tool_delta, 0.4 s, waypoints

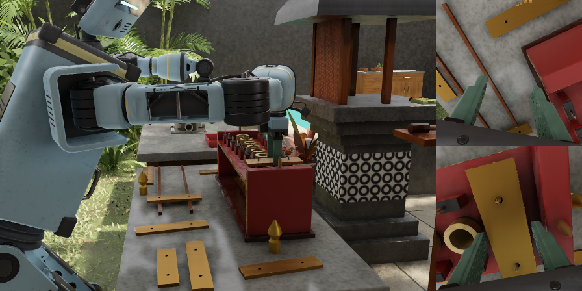R 154 293 1159, 0 100 1, 14 1 -99, 54. L -51 266 1680, 1 100 0, 86 -1 -52, 53. Base. Camera 506, 0 22 98, 100 1 0

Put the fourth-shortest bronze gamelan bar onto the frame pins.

R494527445500500499500 L500500500500500500500 B500500500
